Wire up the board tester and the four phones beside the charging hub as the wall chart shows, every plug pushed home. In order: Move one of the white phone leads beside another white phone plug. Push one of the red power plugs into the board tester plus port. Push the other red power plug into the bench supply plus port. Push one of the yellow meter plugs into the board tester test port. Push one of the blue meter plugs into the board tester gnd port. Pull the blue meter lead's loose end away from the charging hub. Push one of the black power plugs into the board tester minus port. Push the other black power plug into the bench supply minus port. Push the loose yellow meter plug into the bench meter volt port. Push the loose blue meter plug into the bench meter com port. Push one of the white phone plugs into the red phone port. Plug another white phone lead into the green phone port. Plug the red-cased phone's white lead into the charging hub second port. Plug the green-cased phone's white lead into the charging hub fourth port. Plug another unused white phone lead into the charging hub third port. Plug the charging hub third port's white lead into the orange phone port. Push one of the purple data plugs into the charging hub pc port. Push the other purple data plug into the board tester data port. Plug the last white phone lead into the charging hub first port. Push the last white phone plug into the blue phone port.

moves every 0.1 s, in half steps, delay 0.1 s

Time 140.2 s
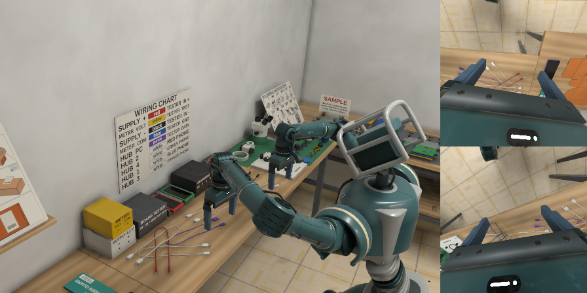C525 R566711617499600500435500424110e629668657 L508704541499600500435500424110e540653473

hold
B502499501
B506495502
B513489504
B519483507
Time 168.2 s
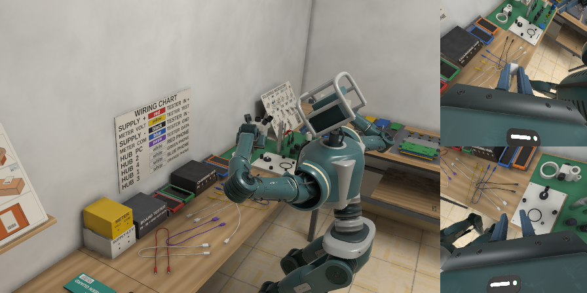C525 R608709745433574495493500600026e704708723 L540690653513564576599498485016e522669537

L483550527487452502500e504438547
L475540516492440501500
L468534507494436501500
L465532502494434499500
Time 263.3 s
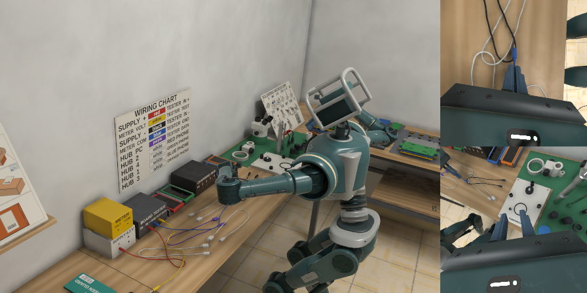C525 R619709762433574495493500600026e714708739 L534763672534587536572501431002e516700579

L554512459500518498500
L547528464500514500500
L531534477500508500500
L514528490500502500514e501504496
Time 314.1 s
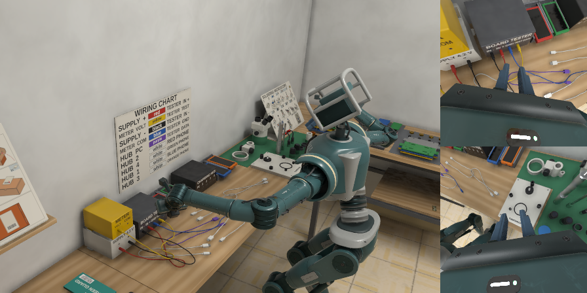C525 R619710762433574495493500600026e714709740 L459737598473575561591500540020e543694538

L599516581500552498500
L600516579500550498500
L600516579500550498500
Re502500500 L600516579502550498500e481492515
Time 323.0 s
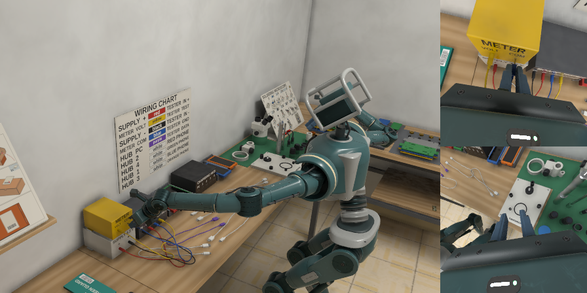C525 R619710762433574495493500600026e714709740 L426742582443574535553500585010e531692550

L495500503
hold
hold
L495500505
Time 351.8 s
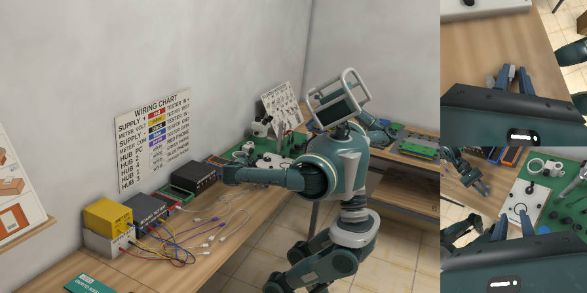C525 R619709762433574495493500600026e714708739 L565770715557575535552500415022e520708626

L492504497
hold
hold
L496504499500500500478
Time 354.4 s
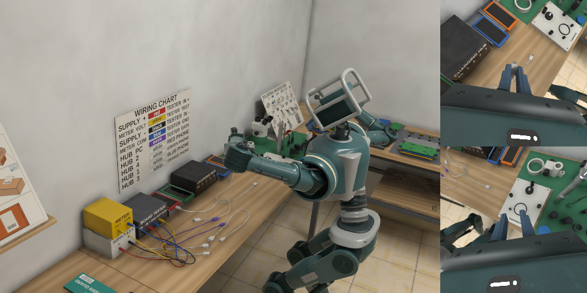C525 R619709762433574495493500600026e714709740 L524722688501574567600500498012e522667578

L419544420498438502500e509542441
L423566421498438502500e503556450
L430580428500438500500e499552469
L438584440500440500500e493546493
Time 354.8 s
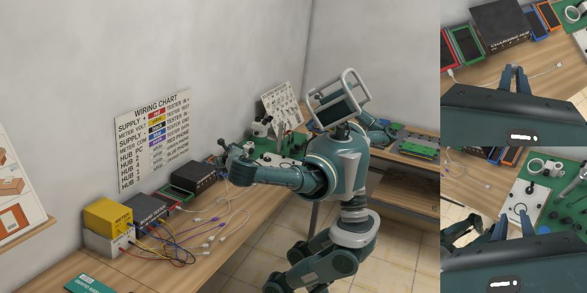C525 R619710762433574495493500600026e714709739 L506731670472574560591500542012e525674564

L437588456500444502500e484552511
L434586472500450502500e477552526
L441578491500456500500
L450564509500466500500
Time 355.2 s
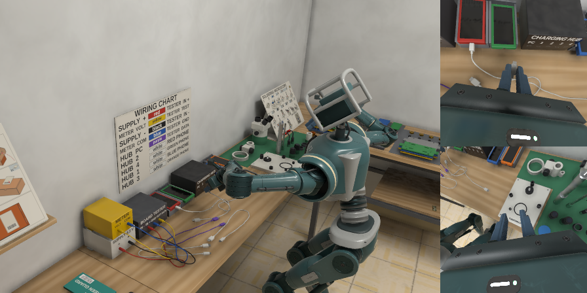C525 R619709762433574495493500600026e714709740 L492749660450574544566500575012e522684565

L460552517500480502500
L469544517
L479526513
L486510512
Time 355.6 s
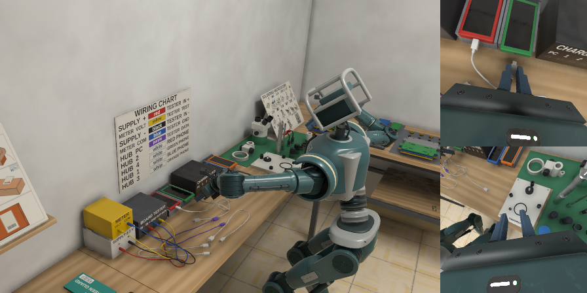C525 R619710762433574495493500600026e714708740 L483761662443574535552500585012e518690575

L491502506
L493502503
hold
L500500502
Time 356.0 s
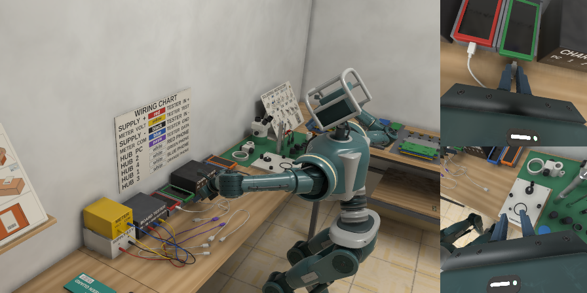C525 R619710762433574495493500600026e714708740 L480763663443574535552500585012e517691576

hold
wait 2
L497500504e498494510
L493500507
L489500506
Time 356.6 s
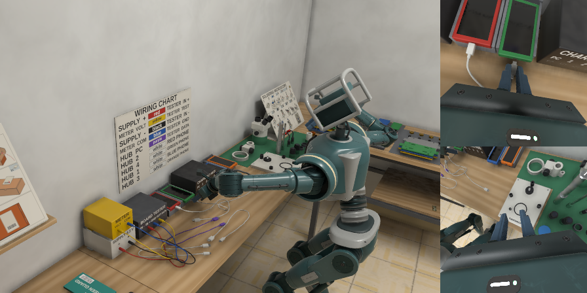C525 R619710762433574495493500600026e714708740 L480763664443574535553500585012e517691577

L489502504
L491500506
L489500506
L488502508
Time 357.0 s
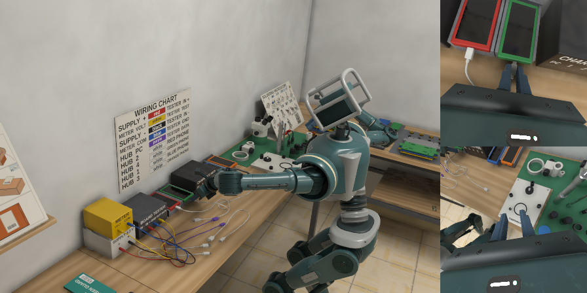C525 R619709762433574495493500600026e714708740 L478763665443574535553500585012e516690579

L491502506
L491500506
L491500504
L491502504
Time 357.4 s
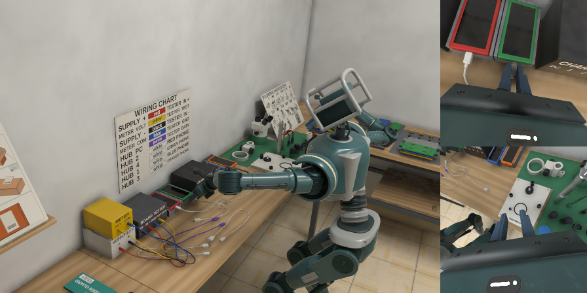C525 R619709762433574495493500600026e714708740 L476763667443574535553500585012e516691580

hold
hold
L491502506
L486504508502500502500
L484504509
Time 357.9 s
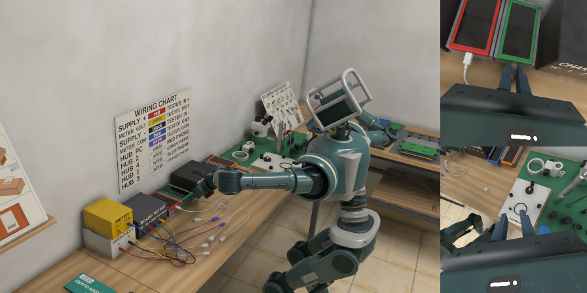C525 R619709762433574495493500600026e714708740 L476763667443574535552500585012e516691581

L484504511503500505500
L484504511
L488504508
L493502505500502500500
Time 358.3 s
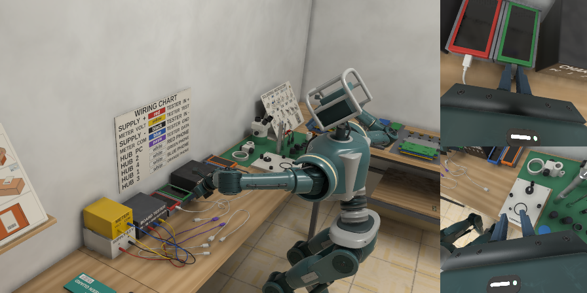C525 R619709762433574495493500600026e714709740 L475763667442573535552500585012e516691581

L498500502498502498500
hold
hold
L497500504500500500500
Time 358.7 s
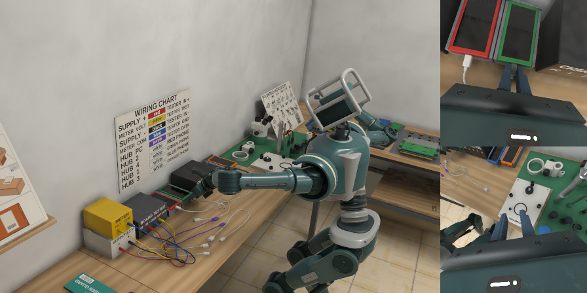C525 R619709762433574495493500600026e714709740 L475763667443574535553500585012e516691581

hold
hold
L498500502502500500510
L498500502502500500509
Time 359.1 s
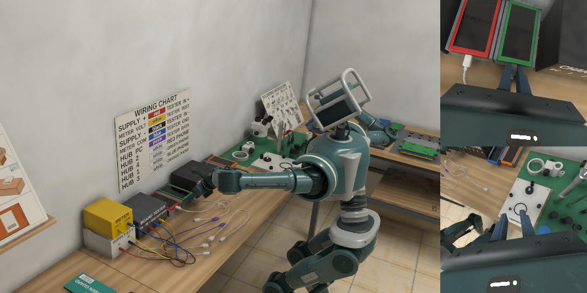C525 R619709762433574495493500600026e714709740 L475763667443575535552500585013e516691581

hold
hold
L502498500
L504488499
L509476494e503480492
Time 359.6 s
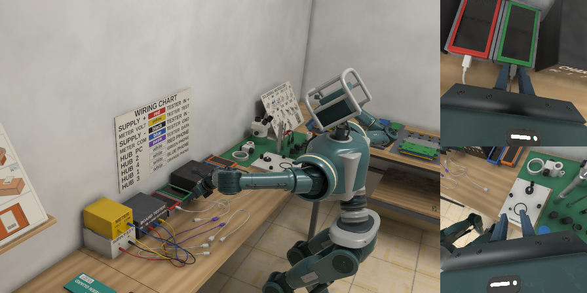C525 R619710762433574495493500600026e714709740 L475762667443574535552500585021e516691581

L521464485e507476483
L530458481
L528464483
L521474485
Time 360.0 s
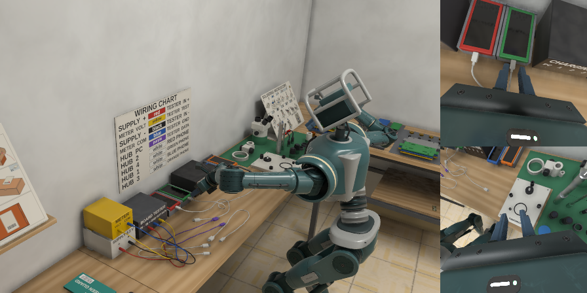C525 R619709762433574495493500600026e714709740 L479754664443574535552500585021e517687577

L512490492
hold
hold
L500500500
hold
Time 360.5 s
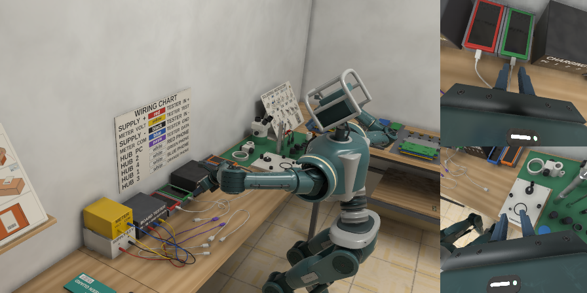C525 R619709762433574495493500600026e714709740 L482752663443574535552500585021e518686574

L500500498500498500505
L501500494500492500500
L504498487500482500500
L510496477500470500500
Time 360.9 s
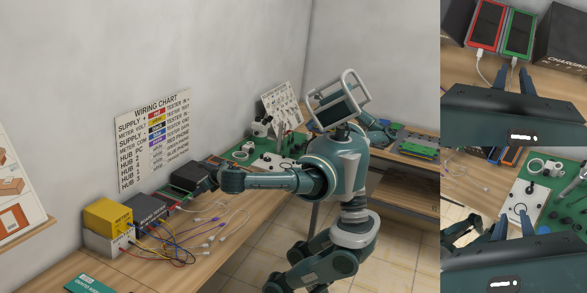C525 R619709762433574495493500600026e714709740 L482752662442574533549500587026e518686574

L512498468500458500500
L513498462498448500500e491498527
L516500458498442502500e490492535
L517500460500442502500
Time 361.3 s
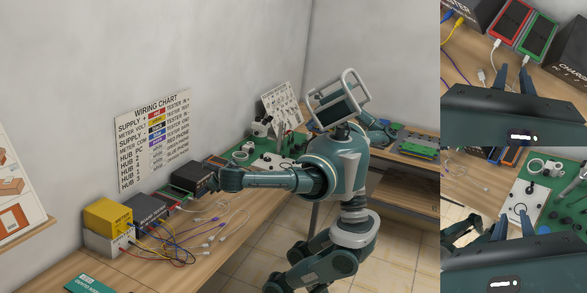C525 R619709762433574495493500600026e714709740 L485752655434575512517500598026e517686577

L517504460500442500500
L517504460500444500500
L522514457498458500500
L527526452
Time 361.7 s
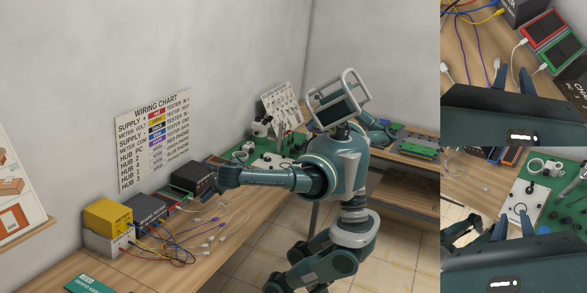C525 R619710762433574495493500600026e714708740 L490753645436575483474500596026e515688585

L524532456
L515526470500500500500e503506482
L509518485
hold
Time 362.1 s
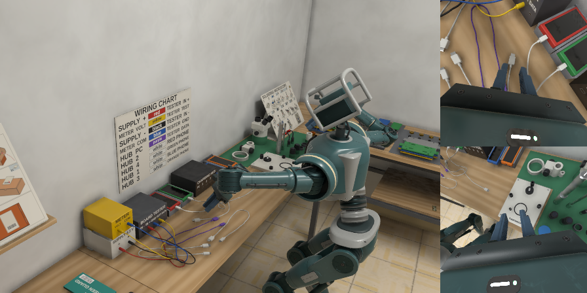C525 R619709762433574495493500600026e714708740 L493758638436574481472500596026e516689581

L502504498
hold
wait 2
L492508497
L483516495
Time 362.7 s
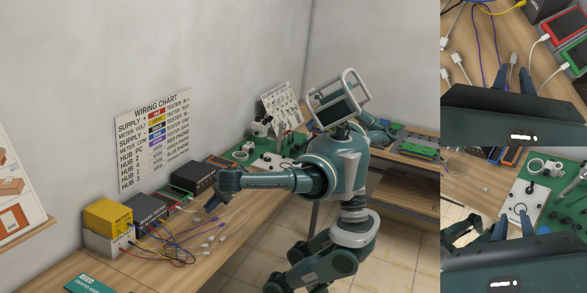C525 R619710762433574495493500600026e714708739 L494759638436574481472500596026e516690581

L471526491
L465534490
L471534491
L481528495
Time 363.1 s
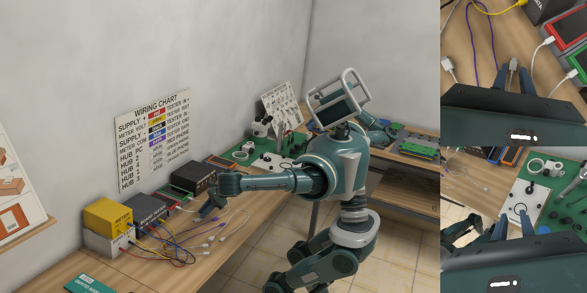C525 R619710762433574495493500600026e714708739 L487766636436575481472500596026e516692580

L489522496
L494520497
L498512500
hold
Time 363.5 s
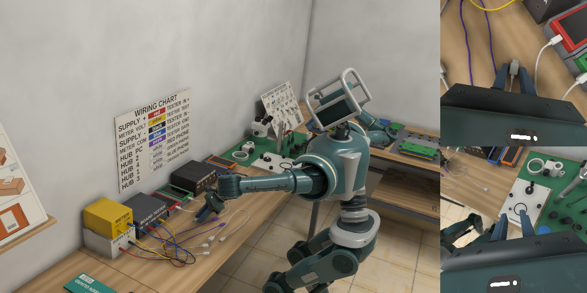C525 R619709762433574495493500600026e714708739 L485770635436574481472500596026e516695580

L500504500500500500474
hold
L500504498
hold
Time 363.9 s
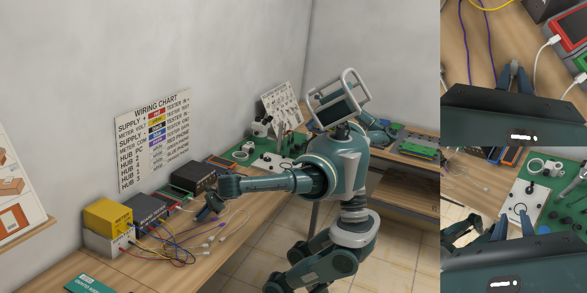C525 R619710762433574495493500600026e714708739 L485770636435574481472500596016e516695580

hold
hold
L505494497
L508480499
L515458505e501474496
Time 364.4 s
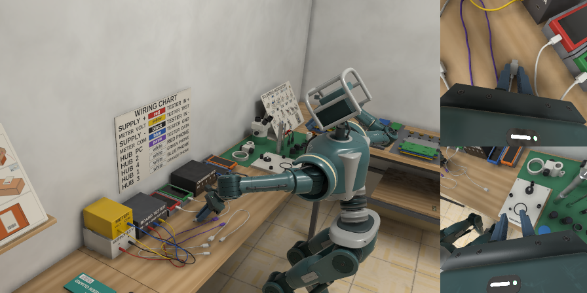C525 R619710762433574495493500600026e714708739 L486769635436574481472500596016e516695580

Re498502502 L525442510500502500500
L542438518500510500500
L556440526500518500500
L570438539500526500500e500466512
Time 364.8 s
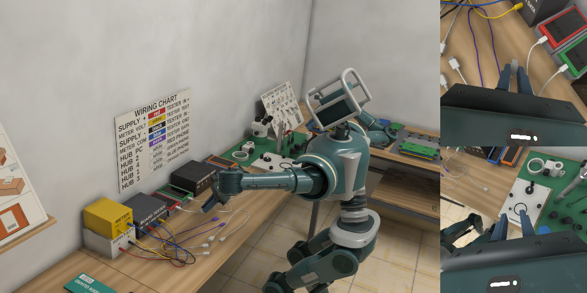C525 R619710762433574495493500600026e714709740 L493757638435574485477500597016e517690578

L580442555500532500500e496464532
L576454575498536500500e494472558
L565470593498536500500e491480576
L554486609500536498500e494486588
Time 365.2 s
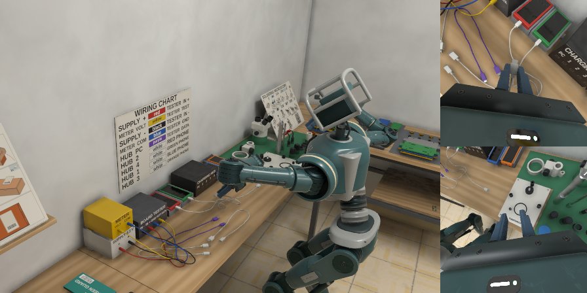C525 R619710762433574495493500600026e714709740 L509746652433574500501501600016e516683585

L540498617502536498500e499494587
L519512619500540500500e501504575
L500526616500542500500e503514562
L471542596502538498500e501522531
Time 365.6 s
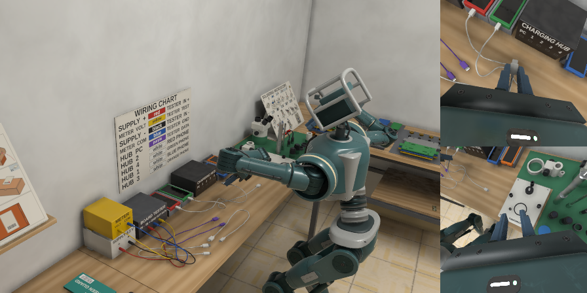C525 R619709762433574495493500600026e714709740 L515746677436574519529501596016e515682604

L448554576502534498500
L443552555502528500500
L451546538502520500500
L461540525502510500500
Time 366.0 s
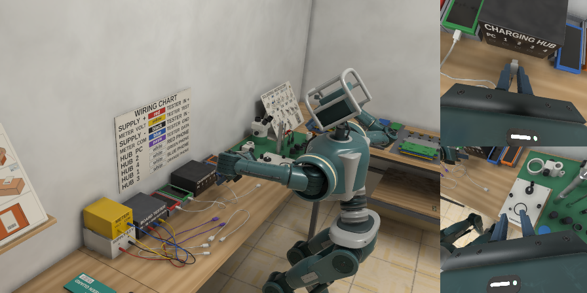C525 R619709762433574495493500600026e714709740 L505757692442575533550500587016e515687609

L469536517500504500500
L476526510
L482510507
L491504504
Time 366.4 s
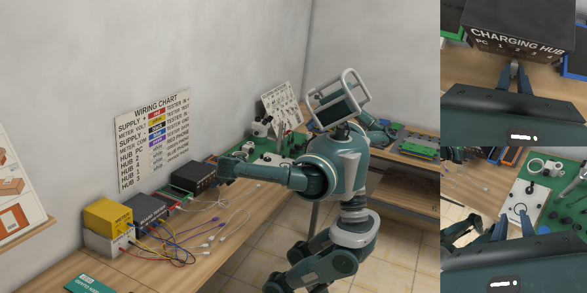C525 R619710762433574495493500600026e714709740 L499763696443575535552500585016e515692610

L495502503
hold
L498500500
hold
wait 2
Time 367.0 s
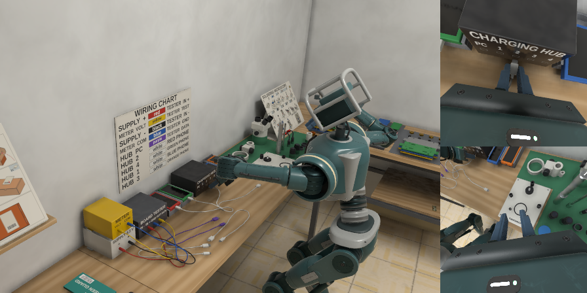C525 R619710762433574495493500600026e714709740 L498763697443575535552500585016e515693611

L495500503e501492504
L491498504
L491498506
L493498507
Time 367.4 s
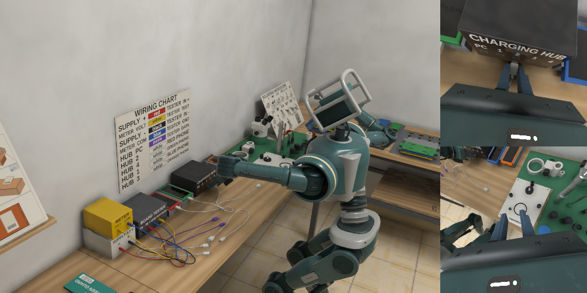C525 R619710762433574495493500600026e714710740 L497763697443575535552500585016e515692611

L493500505
L491500504
hold
hold
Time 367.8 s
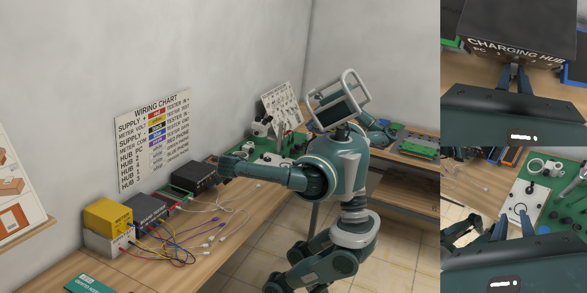C525 R619709762433574495493500600026e714709740 L496763698444575535553500585016e515692612

L489500506502500502500
L484502507503500505500
L482502509
L480502511503500505500
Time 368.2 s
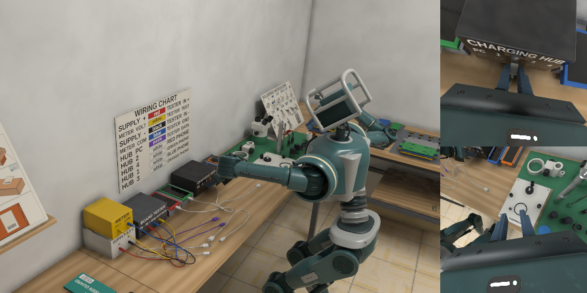C525 R619709762433574495493500600026e714709740 L496763698443574535553500585016e515692612

L482504511
L487502506
L491502504500500502500
L494500501500500500500
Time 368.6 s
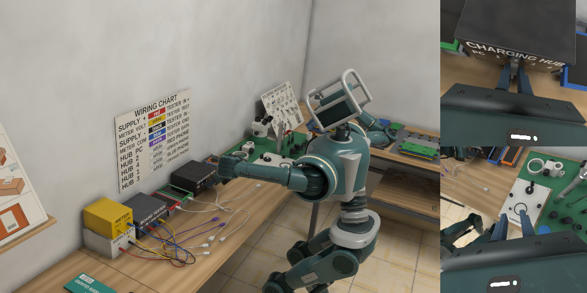C525 R619709762433574495493500600026e714709740 L495763699442574536552500585016e515693612

L498500500
L500498498500500498500
hold
hold
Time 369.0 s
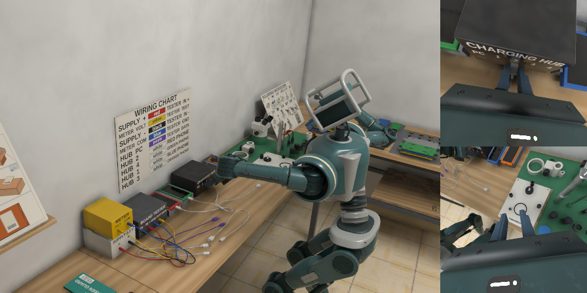C525 R619710762433574495493500600026e714709740 L495763699443575535552499585016e515693612

hold
L502500498500500502510
L502500498498500502509
hold
L500500498500500500500
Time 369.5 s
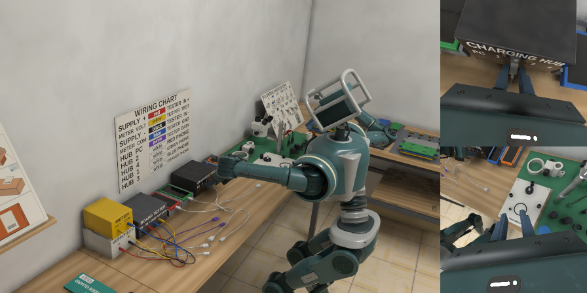C525 R619709762433574495493500600026e714709740 L495763699443574535552500585025e515693612

L500494498
L505482495
L514468490
L527460485e499468484
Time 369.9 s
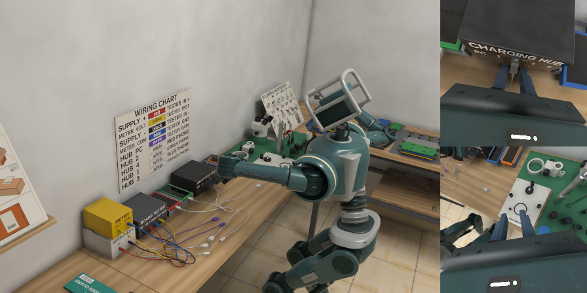C525 R619710762433574495493500600026e714709740 L495761698443574535552500585025e515692611

L532460481
L526468482
L516484489
L507492497
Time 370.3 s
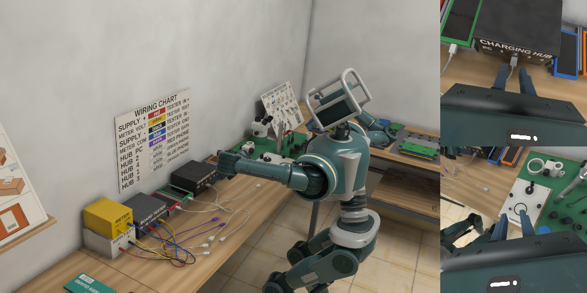C525 R619710762433574495493500600026e714709740 L501753694443574535553500585025e515686608

hold
hold
hold
L506500503500506500500
L511500504500514500500
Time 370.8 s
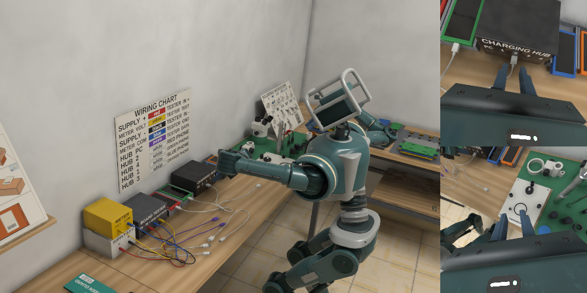C525 R619710762433574495493500600026e714709740 L502752694443574535552500585025e515685608

L523498508500530500500
L534498514500544498500
L546496516500554498500e499488469
L550496517500560500500e499484469
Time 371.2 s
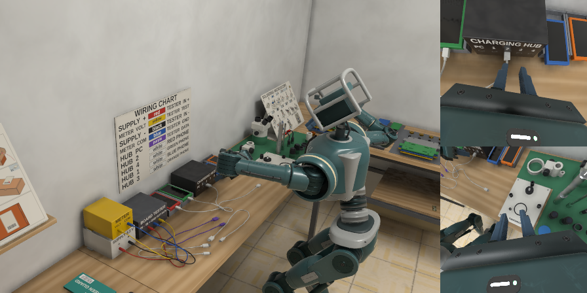C525 R619710762433574495493500600026e714709740 L507752696452574546569500572025e515685604

L552496515500564500500e501482472
L552496513500564498500e504476480
L553496511500564498500e507468495
L553498511500562498500e510456510
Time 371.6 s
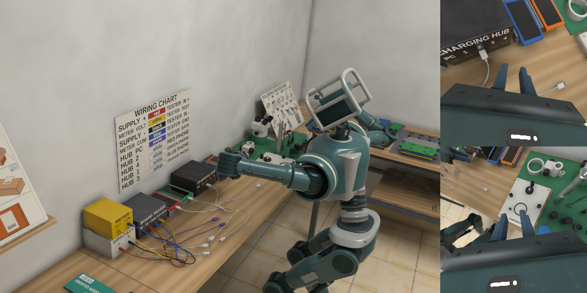C525 R619710762433574495493500600026e714709740 L518751700477574563594500534025e515681598

L545500510500554500500e512454523
L533498508500546500500e507472516
L531498506500542500500e496518501
L535502506500546500500e483570481
